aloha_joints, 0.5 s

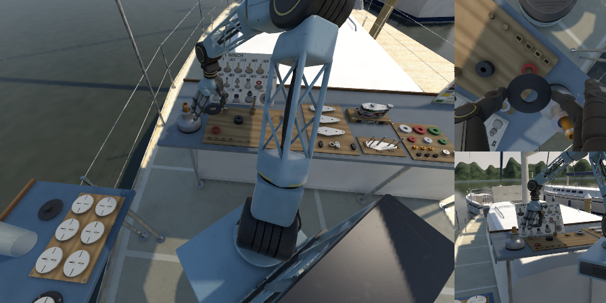R joints 50 32 42 104 -26 54 -82, 668 -199 157, 0 1 -100, 8 100 1, 81, tips 0 -55 176, 30 108 170, 0 49 178, -30 95 176. Torso joints 485. Base. Camera 2 161 770, 50 -34 -79, -56 -83 0
[0.873, 0.562, 0.736, 1.809, -0.446, 0.944, -1.434, 0.53, 0.000, -0.055, 0.176, 0.030, 0.108, 0.170, 0.000, 0.049, 0.178, -0.030, 0.095, 0.176, 0.485, 0.000, 0.000, 0.000]

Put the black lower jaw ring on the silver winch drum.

[0.652, 0.658, 0.713, 1.598, -0.457, 1.057, -1.306, 0.44, 0.000, -0.047, 0.176, 0.030, 0.109, 0.170, 0.000, 0.036, 0.177, -0.030, 0.095, 0.176, 0.485, 0.000, 0.000, 0.000]
